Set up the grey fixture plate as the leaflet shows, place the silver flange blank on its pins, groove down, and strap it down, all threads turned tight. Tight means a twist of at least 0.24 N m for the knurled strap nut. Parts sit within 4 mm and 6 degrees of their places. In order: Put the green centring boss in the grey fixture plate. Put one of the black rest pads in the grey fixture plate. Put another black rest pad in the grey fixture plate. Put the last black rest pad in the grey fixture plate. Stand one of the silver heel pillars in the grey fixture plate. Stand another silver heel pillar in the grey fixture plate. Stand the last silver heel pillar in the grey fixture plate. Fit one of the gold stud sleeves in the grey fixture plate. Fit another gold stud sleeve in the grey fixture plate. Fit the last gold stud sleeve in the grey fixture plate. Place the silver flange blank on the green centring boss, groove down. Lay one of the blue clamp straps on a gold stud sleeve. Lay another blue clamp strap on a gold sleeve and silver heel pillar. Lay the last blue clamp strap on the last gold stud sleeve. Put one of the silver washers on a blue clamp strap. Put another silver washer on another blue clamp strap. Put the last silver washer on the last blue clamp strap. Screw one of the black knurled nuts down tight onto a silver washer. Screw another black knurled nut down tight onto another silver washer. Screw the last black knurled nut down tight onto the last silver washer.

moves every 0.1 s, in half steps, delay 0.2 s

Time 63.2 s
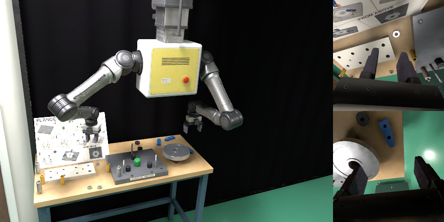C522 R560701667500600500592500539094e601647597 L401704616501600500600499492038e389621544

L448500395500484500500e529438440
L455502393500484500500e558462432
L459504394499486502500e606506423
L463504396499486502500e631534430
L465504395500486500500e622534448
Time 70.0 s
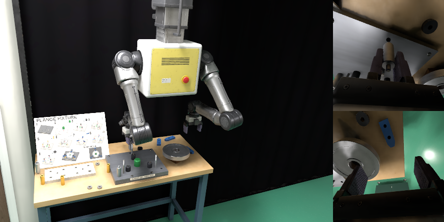C522 R559701667500600500592500539094e601647597 L458716641500600500584500554023e480659563

hold
L498510499499500502500
L498520499
L500520500
L500516500
L500514500
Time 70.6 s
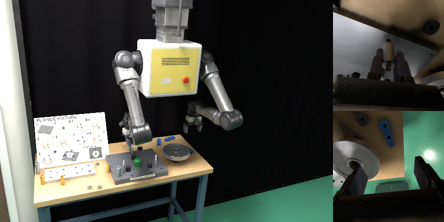C522 R560701667500600500592500539094e601647597 L458718641500600500584500554023e479660563

L500514500
L500518500
L500518500
L500510500
hold
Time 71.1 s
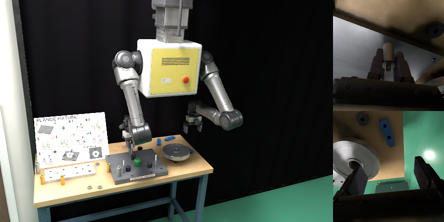C522 R560701667500600500592500539094e601647597 L458723641500600500584500554023e479660564

hold
L498500499500500500515
hold
L500500500
hold
hold
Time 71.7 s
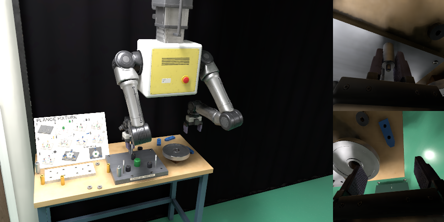C522 R560701667500600500592500539094e601647597 L458725641500600500584500554028e478660564

hold
L500496500
L500478500
L498460499
L491452496
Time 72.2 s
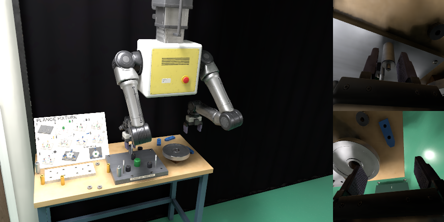C522 R560701667500600500592500539094e601647597 L458724641500600500584500554038e478660564

L478454490
L449464476
L420474463
L402484454
L396490452
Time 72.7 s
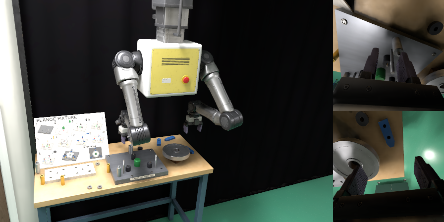C522 R560701667500600500592500539094e601647597 L450713637500600500584500554038e477659561

L394496451
L393498450
L391500450
L391500448
L393500449
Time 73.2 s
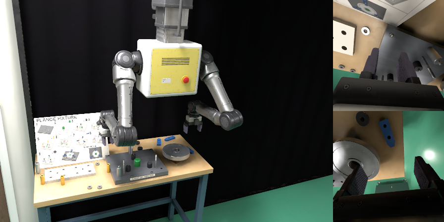C522 R560701667500600500592500539094e601647597 L422711624500600500584500554038e460658552

L393500450
L393500450
L393500450
L393502449
L393502450e442484495
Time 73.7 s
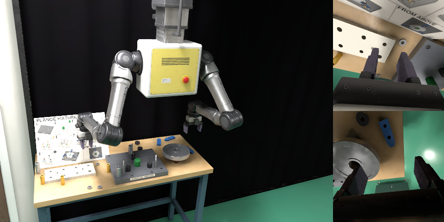C522 R560701667500600500592500539094e601647597 L393711611500600500584500554038e442654546

L393502450e442486499
L393502450e441484503
L391502450
L393502450
L394506451
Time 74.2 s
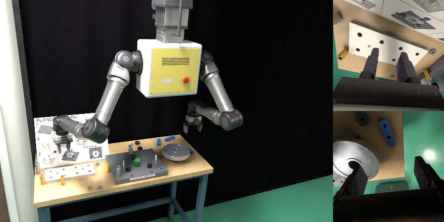C522 R560701667500600500592500539094e601647597 L364712597500600500584500554038e426650545

L398508453
L409510457
L427512466
L458518480
L484522492
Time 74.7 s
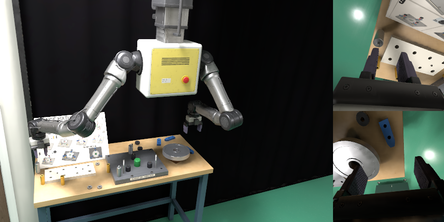C522 R559701667500600500592500539094e601647597 L337714585500600500584500554038e409645549

L498518499
L500506500
hold
hold
L502518501
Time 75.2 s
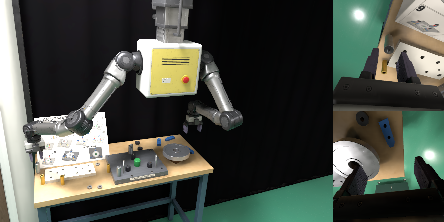C522 R560701667500600500592500539094e601647597 L333717583500600500584500554038e404644553

L502536501
L502544501
L500542500
L500534500
L500524500
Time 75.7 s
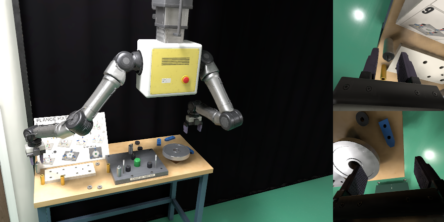C522 R560701667500600500592500539094e601647597 L333724583500600500584500554038e404646556

L500512500
hold
hold
L500500500500500500462
hold
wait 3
